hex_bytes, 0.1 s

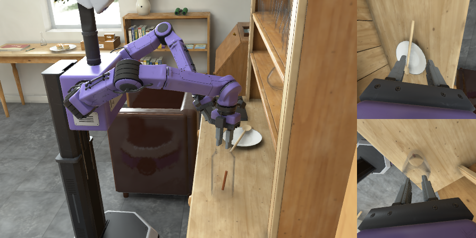R 144 633 1066, -5 100 -7, 80 0 -60, 28. L 149 709 1428, 51 86 -10, -77 50 39, 51. Camera 863, -2 44 90, 100 3 0

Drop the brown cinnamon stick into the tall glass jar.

7E97F5777800800800B4B800800800800800800761
